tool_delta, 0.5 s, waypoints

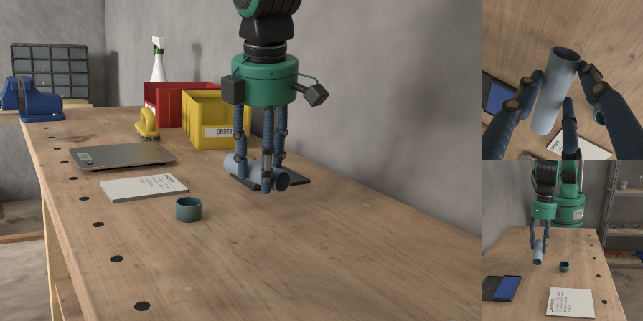R 47 239 711, 5 98 19, 16 18 -97, 51. Camera 1201, 1 29 96, 100 -5 0

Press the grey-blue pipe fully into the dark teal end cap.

R461490449500547449491
